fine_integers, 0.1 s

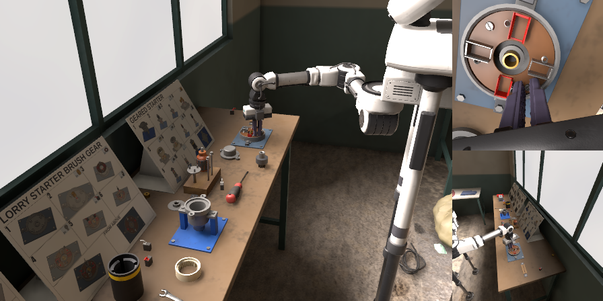R 715 -164 39, 0 0 -100, -82 -58 0, 8. Base. Camera 186 1330 793, 36 -81 -47, -92 -40 -3
71519,-16367,3946,27894,-14441,25,776,0,0,0

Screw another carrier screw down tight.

71462,-16290,3942,27883,-14478,9,1196,-4,3,1
